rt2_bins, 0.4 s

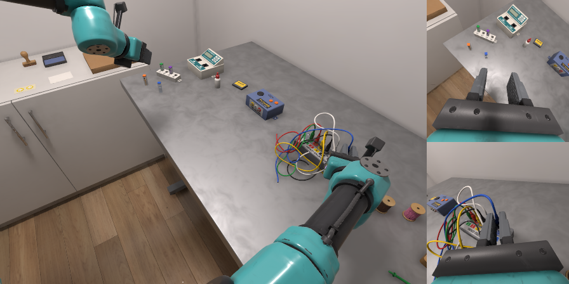R 1009 -141 90, 88 44 -16, 45 -89 0, 9. L 727 428 231, 65 41 -64, 53 -85 0, 40. Camera 466 -251 567, 44 55 -72, 78 -63 0

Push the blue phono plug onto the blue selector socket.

0 127 134 125 129 128 116 255 128 128 128 128 128 128 145
